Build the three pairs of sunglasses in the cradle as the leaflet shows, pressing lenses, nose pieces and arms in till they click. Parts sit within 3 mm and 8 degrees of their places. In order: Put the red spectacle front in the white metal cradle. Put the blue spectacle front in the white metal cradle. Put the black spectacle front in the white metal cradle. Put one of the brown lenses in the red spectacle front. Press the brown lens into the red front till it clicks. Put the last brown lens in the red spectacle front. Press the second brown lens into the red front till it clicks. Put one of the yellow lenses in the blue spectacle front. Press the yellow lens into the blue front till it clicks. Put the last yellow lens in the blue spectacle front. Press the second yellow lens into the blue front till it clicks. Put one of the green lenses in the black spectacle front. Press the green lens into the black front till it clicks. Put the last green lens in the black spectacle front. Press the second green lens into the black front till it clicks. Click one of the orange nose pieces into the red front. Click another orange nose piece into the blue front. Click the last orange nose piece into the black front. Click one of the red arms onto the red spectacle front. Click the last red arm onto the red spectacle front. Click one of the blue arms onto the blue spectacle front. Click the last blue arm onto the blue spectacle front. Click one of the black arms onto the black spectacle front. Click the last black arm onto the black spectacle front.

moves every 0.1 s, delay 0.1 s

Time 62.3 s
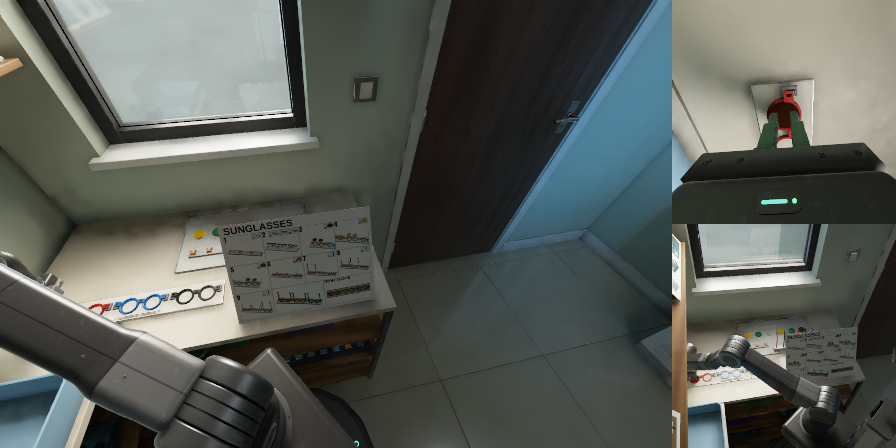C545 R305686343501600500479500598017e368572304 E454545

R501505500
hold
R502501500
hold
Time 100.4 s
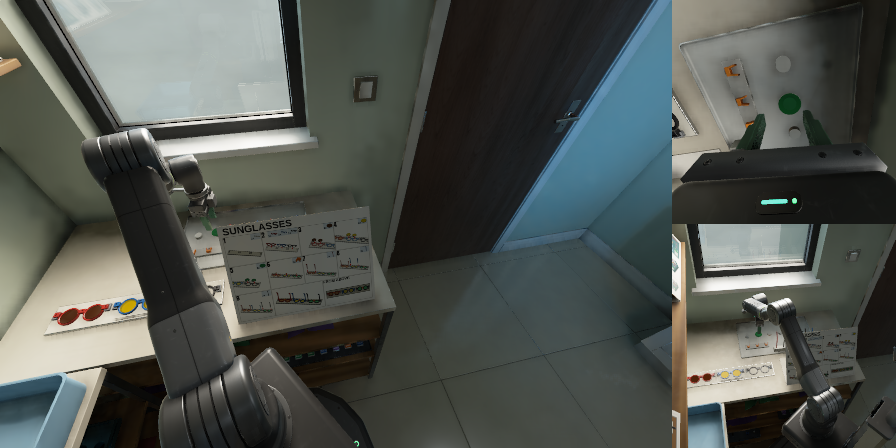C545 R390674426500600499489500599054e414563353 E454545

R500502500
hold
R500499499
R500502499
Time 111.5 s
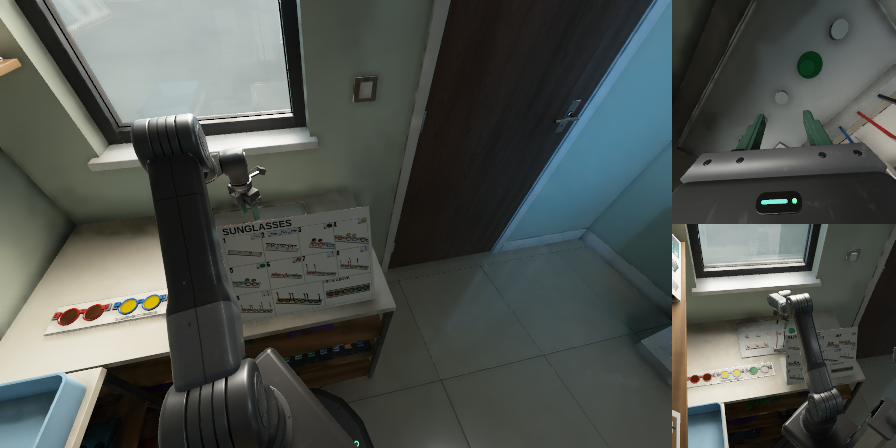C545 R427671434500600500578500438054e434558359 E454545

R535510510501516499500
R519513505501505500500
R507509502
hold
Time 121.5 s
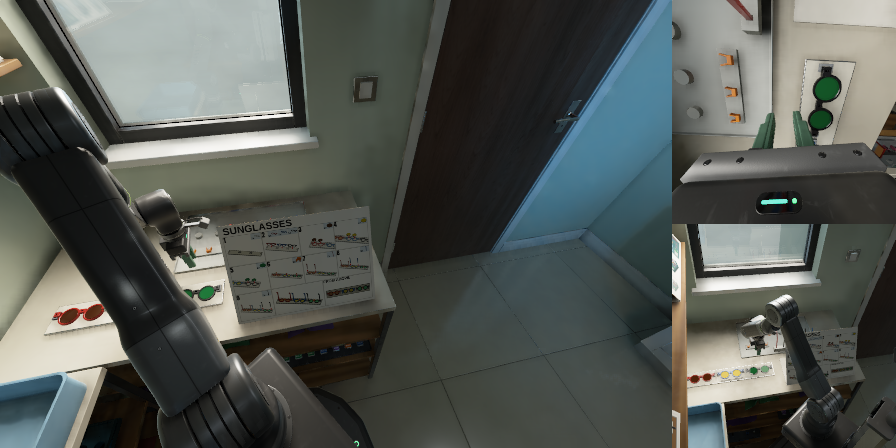C545 R387671384500600500531500405029e411539330 E454545

R470505548501510500500
R479511534501506500500
R488514519
R495509508
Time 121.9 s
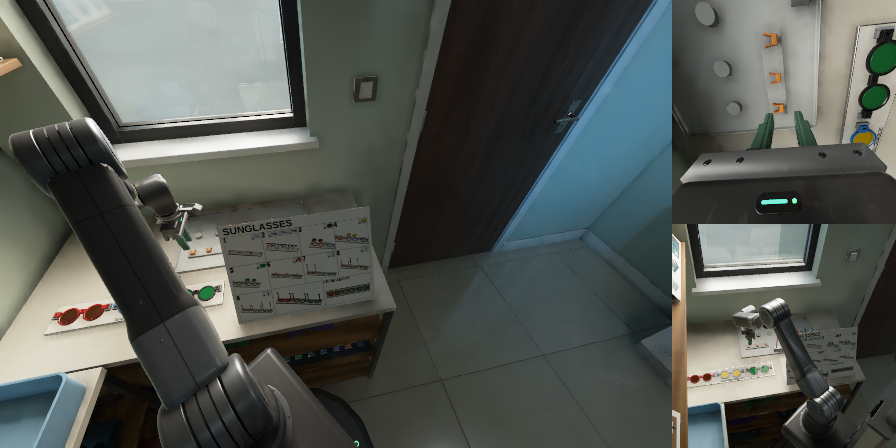C545 R376675402501600500520499402029e406552339 E454545

hold
R501500499
R501500499500500501500
hold
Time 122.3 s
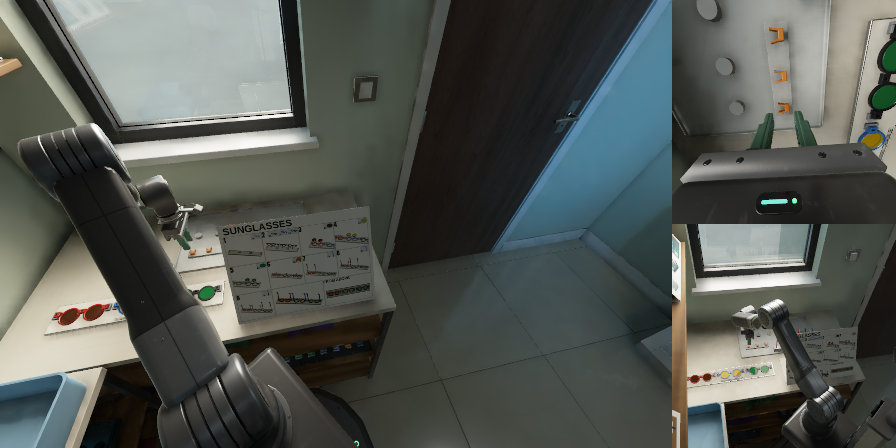C545 R375677403500600500520500402029e404555341 E454545

hold
hold
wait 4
R499512499
R498524499
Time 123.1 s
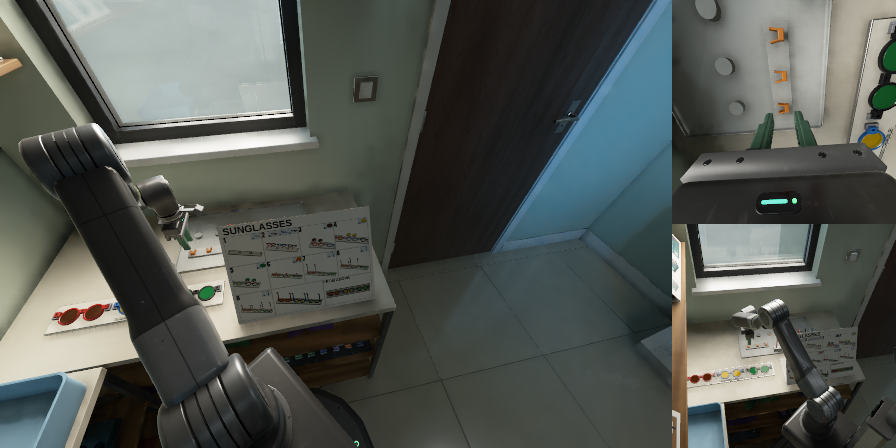C545 R376677403500600500520500402029e405555341 E454545

R499527499
R500520499
R501510499
hold
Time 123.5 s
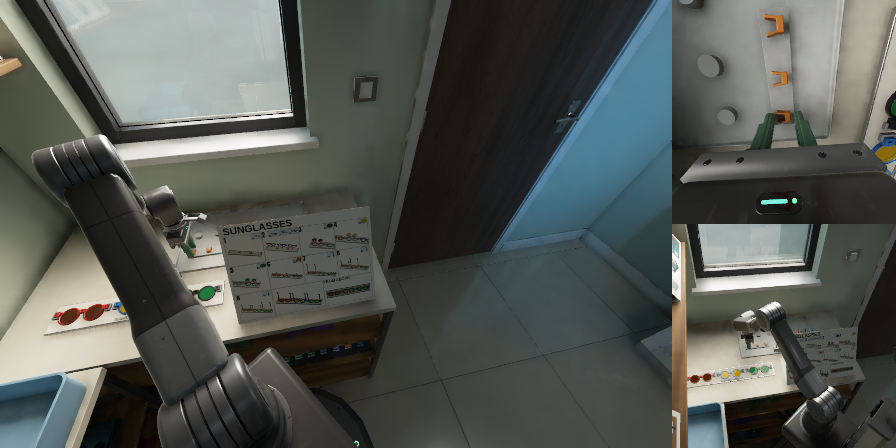C545 R375687403500600500520500402029e402562344 E454545

R500499500
R500499500500500500471
hold
hold
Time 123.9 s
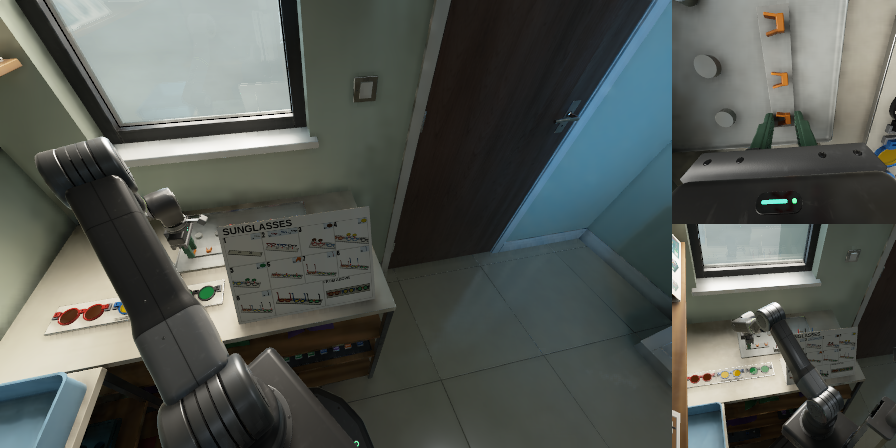C545 R375688403500600500520500402029e402562344 E454545

hold
hold
hold
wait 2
R500487499
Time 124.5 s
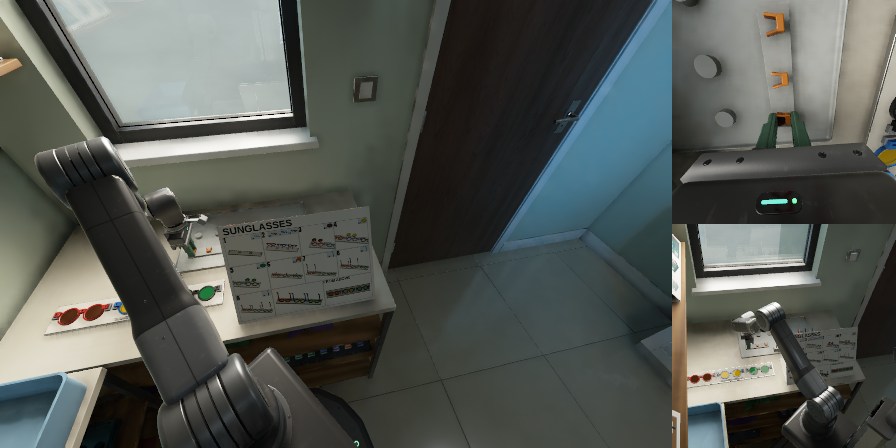C545 R375688403500600500520500402019e402562344 E454545

R499474498
R494466493501497500500
R487466486500491500500
R478477477500477500500
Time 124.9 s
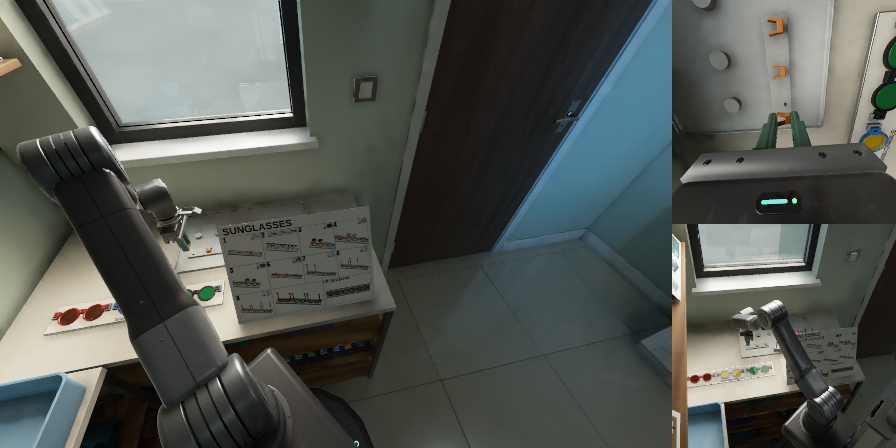C545 R373677401500600500524501403019e403556341 E454545

R470490471500463500500
R468498470500456499500
R469501470500454500500
R471502472500454500500
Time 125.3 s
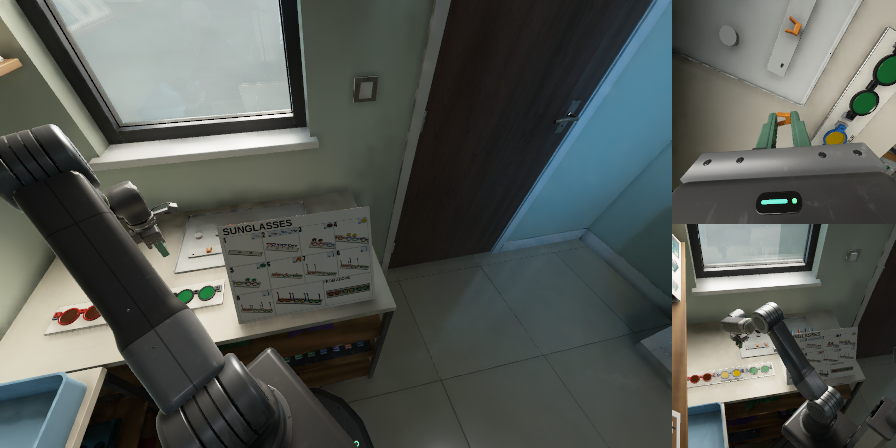C545 R360673390500600500571500430019e398552332 E454545

R473501474500454500500
R474502475499454500500
R475502475499454500500
R475501475500453500500
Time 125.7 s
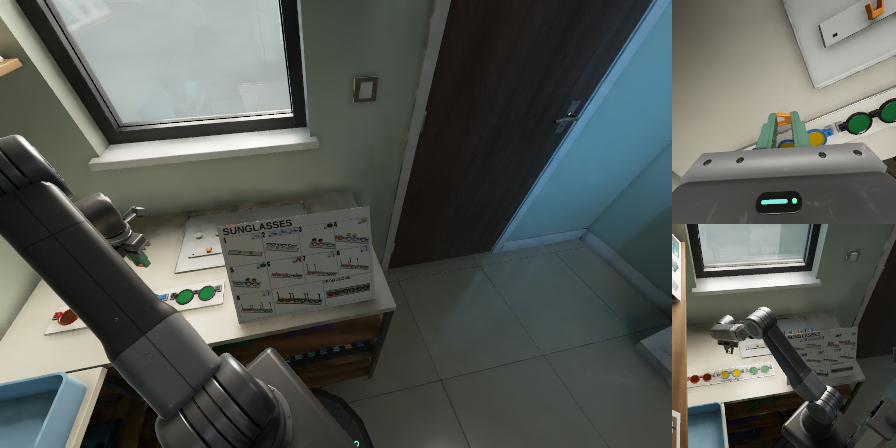C545 R348674378500600500600500493019e392553326 E454545

R475501476500453501500
R475501476500454501500
R475501476500454500500
R474501475500454500500
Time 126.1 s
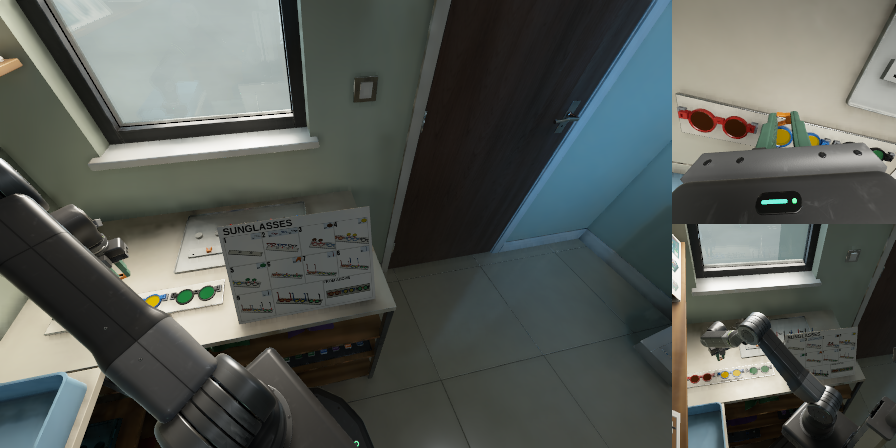C545 R335675367500600500575500566019e385554318 E454545

R473502474500454500500
R472502472500454500500
R470503471500454500500
R470505472500457501500
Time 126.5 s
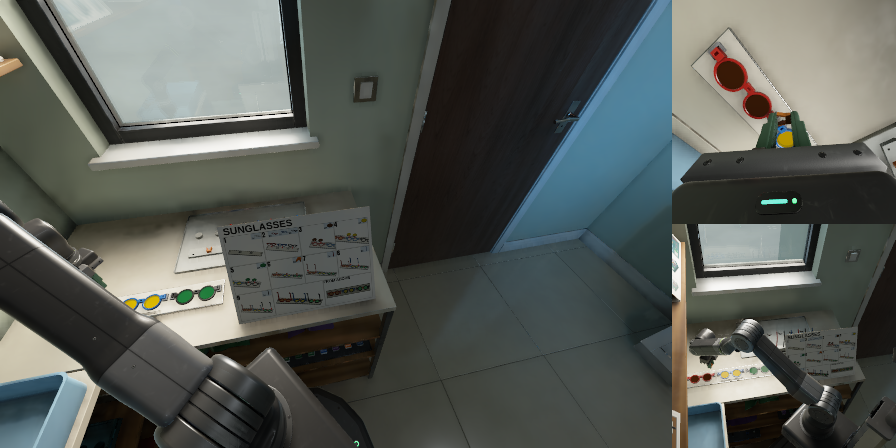C545 R324676356500600500524500597019e380557312 E454545

R473508473500463501500
R481512480500478500500
R488514488500492500500
R495510495
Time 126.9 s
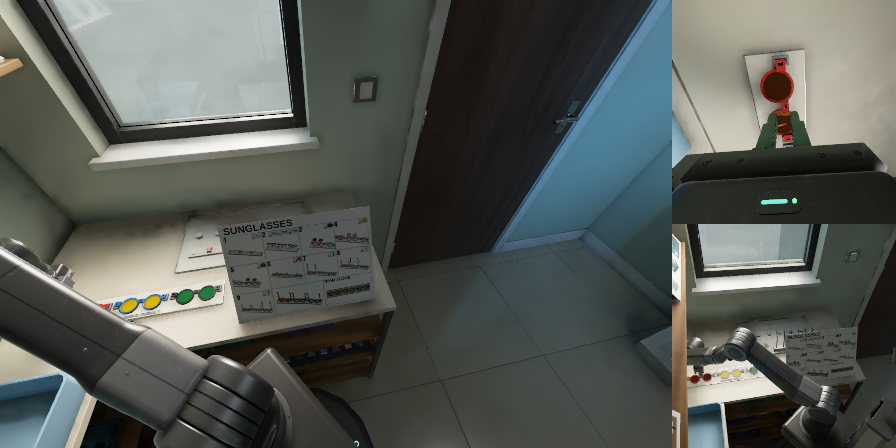C545 R314681347501600500480500598019e374562306 E454545

hold
hold
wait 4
R502499500
hold
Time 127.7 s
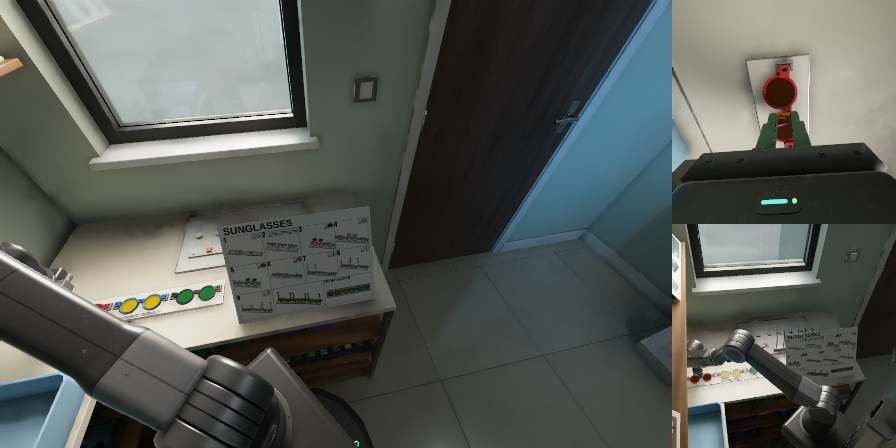C545 R313682346500600500479500598019e372564305 E454545

hold
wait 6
R501503501
R502507501
R502507500
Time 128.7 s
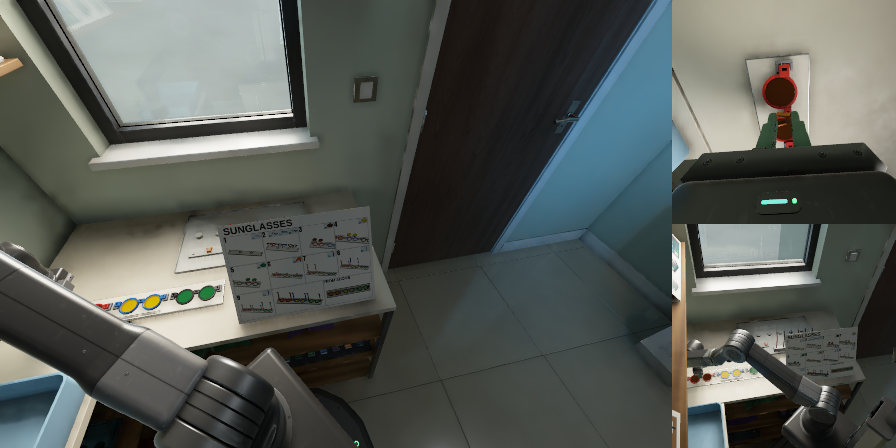C545 R313683346500600500479500598019e372565306 E454545

R501505500
R501504500
R501503500
hold
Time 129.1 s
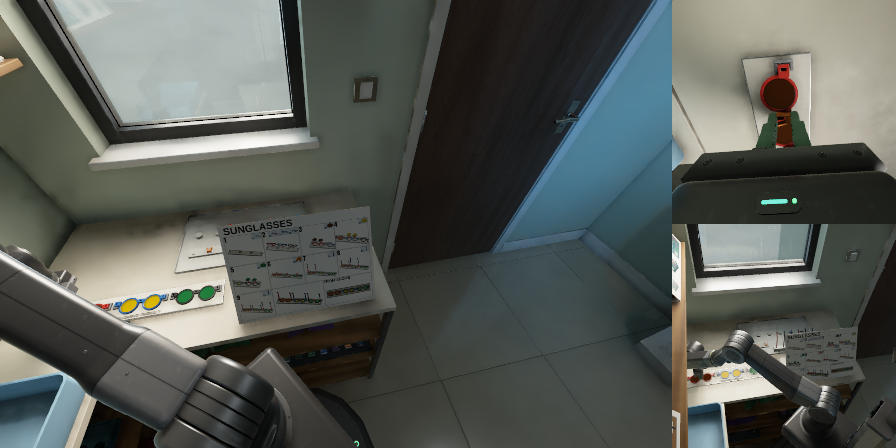C545 R313686346500600500479500598019e371567306 E454545

hold
R501503500
R501506500
R501509500
R501511500
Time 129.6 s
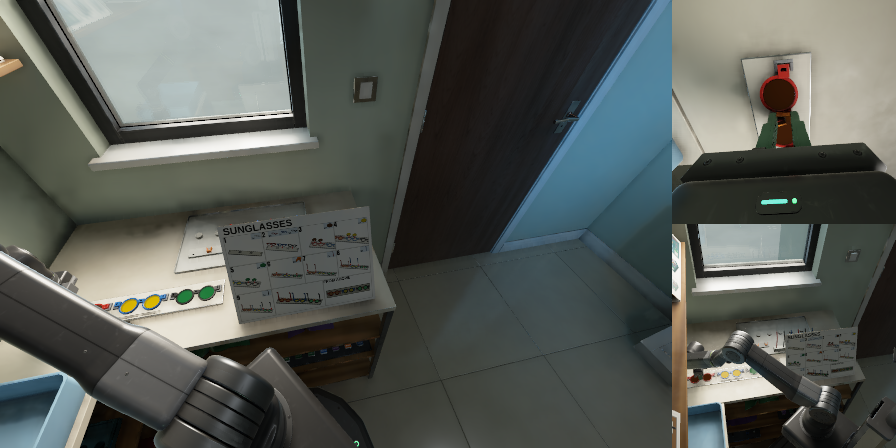C545 R313686346500600501479499598019e371567306 E454545

R501511500
hold
hold
R501505500
R501500500499500500510
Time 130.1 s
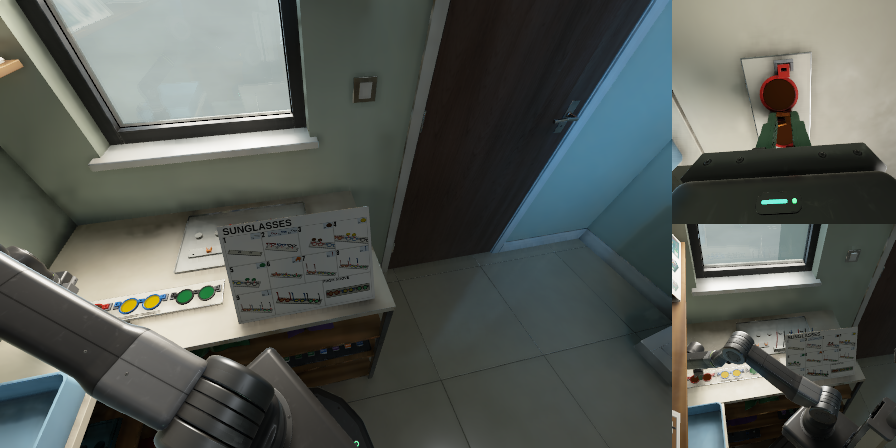C545 R313686347500600501479499598019e370567306 E454545

R501499500499500500507
hold
hold
hold
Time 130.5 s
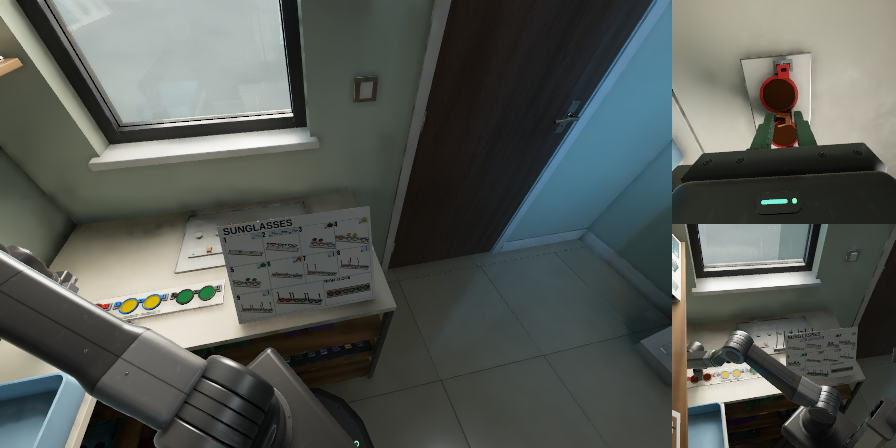C545 R313687346500600500479500598029e371567306 E454545

hold
hold
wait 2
R502487500
R503473501500501500500
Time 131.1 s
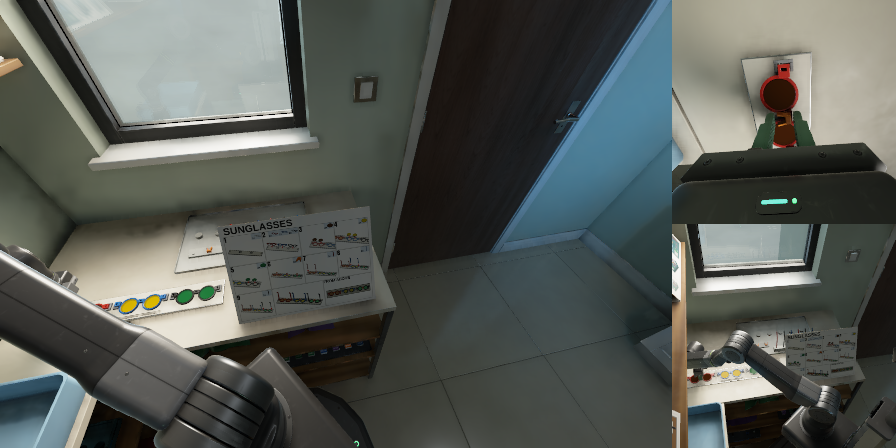C545 R313686346500600500479500598026e371567306 E454545

R509465506500504500500
R517466513500510500500
R529476523500524500500
R538488529500537500500
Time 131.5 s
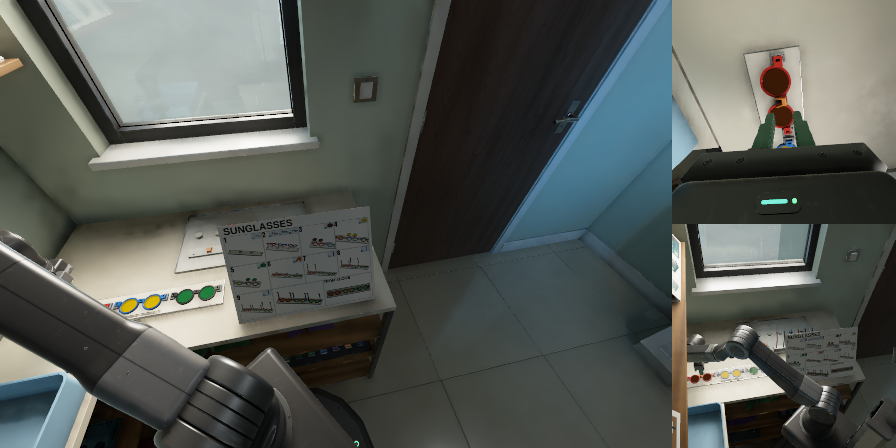C545 R317674349500600500487500599026e377558307 E454545

R541496532500543500500
R539499530500545500500
R537500528500546499500
R534499527500546499500
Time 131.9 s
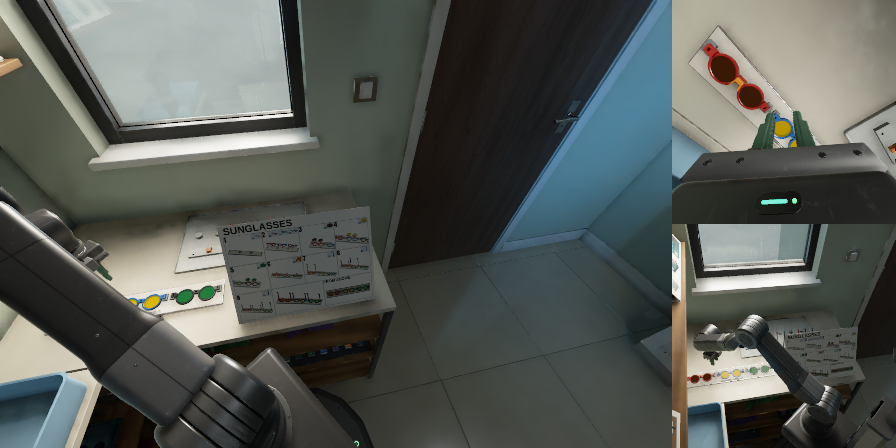C545 R333671362500600500546500589026e385551314 E454545

R533499526500546500500
R533500525500546500500
R532500524500546500500
R531499524501547500503
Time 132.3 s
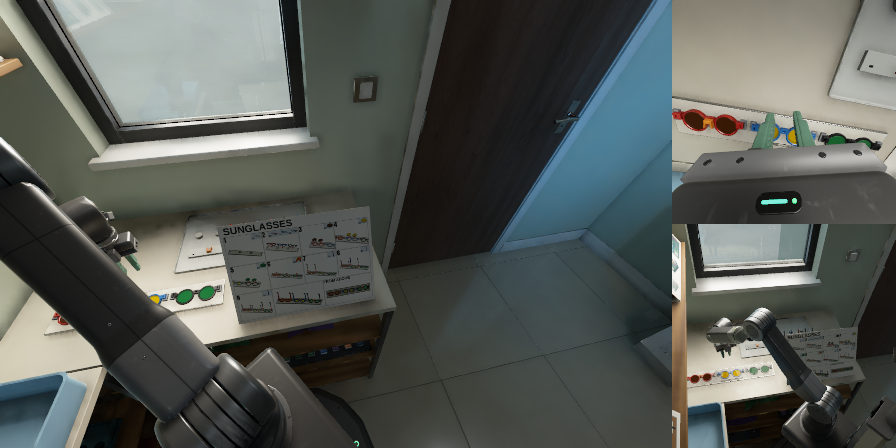C545 R348671373500600500592500538026e392549322 E454545

R531499524501547500500
R532500524500546500500
R533500526500546500500
R534499527500546500500
